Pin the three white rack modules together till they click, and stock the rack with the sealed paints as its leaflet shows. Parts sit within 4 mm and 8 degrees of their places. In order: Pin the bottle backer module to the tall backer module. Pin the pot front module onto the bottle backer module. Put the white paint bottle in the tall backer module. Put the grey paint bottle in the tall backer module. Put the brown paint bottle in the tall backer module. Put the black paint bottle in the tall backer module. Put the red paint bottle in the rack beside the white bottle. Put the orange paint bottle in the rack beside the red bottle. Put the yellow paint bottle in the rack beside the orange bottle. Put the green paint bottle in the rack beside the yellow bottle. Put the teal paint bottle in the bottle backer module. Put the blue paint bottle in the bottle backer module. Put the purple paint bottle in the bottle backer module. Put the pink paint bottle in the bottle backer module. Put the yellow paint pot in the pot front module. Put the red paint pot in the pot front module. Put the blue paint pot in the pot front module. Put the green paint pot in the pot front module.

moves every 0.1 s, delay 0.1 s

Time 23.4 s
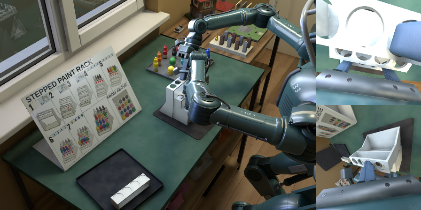C541 R524713536474579445559558556000e608670591 L536733523500600500564500577076e533671448

R502518498
R503517497 L490500506
R503512497 L494500503
R503507497 L498501500501498501500
R503505497 L502501497500498500500
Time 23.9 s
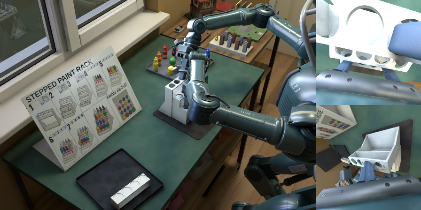C541 R523713537474580445560557556000e608669591 L536733523499600501564500576076e533671448

L506501495499499499500
L506501495
hold
hold
hold
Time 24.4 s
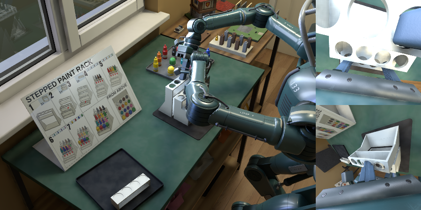C541 R524713536475580446560557557000e608669591 L537733522499600501564500577076e532671447

R502508498 L502502498
R502510498 L503502496
R502513499 L500502498
R501515499 L495502501499501499500
R501518499 L493502503
R501520499 L493503504
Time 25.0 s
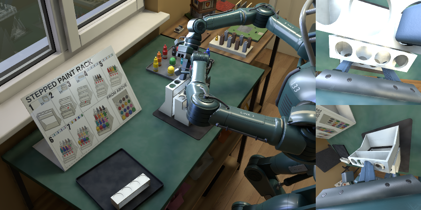C541 R524713536475580446560557556000e608669591 L537733521500600500565500576076e532671447

L494503503
L495503501
L495503499
L495503498500500500500
L495502498
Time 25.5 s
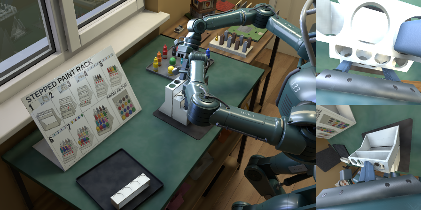C541 R524713536475580445560557556000e608670591 L536733522500600500565500576076e532671447

L494502497
L493503497
L492503497
L493503500
L494503503
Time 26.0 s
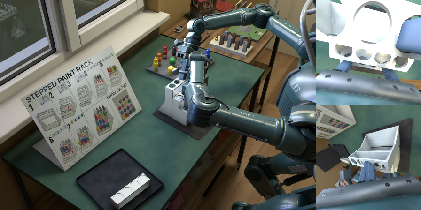C541 R524713536475580445560557556000e608670591 L536733521501600501566499575076e532672446

L494503505
L493503506501499502500
R502520498 L492502506502500502500
L490501507502500502500
L489501508502500503500
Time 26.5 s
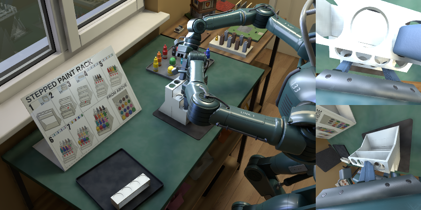C541 R524713536475580445560557556000e608670591 L535733523500600500565500576076e533672448

L487500509503500503500
hold
hold
L493500506
R504519496 L497501502501499502500
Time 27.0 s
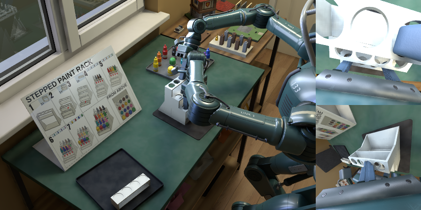C541 R523713537474580445560558555000e608670591 L535733523500600500565500576076e533672448

R504514496 L501501499500499500500
R504509497 L504501497
R504507497 L505501496
L504501497499499499500
hold
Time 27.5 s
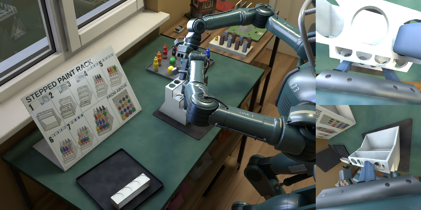C541 R524713536476580445560557556000e608670591 L536733522499600501565500576076e532671447

hold
R501509500 L500501500500500500500
R501511500 L498501502
R501514500 L496501503
R501516499 L494501504501500501500
R501518499 L492501506
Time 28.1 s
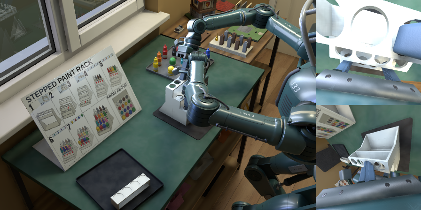C541 R524713536476580445560557556000e608670591 L536733522499600501565500576076e532672447

R501520499 L490500507501500502500
L488500509502500502500
L487500510
L488500510502499503500
L490500508
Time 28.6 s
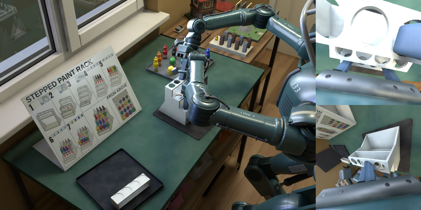C541 R523713537474580445560557555000e608670591 L535733523499600501566500575076e533672448

L494500505502498502500
L497501502501498501500
R503514497e498499498 L502501499500498500500
R503509497 L505501497
R503508497 L506501496499499499500
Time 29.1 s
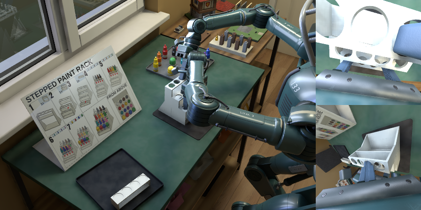C541 R523713537475580445560557556000e608669591 L535733523499600501566500575076e532672447

hold
R501507500 L503501498499500499500
hold
R501507500
R501506500 L501500499
R501505500 L500500500499500499510
hold
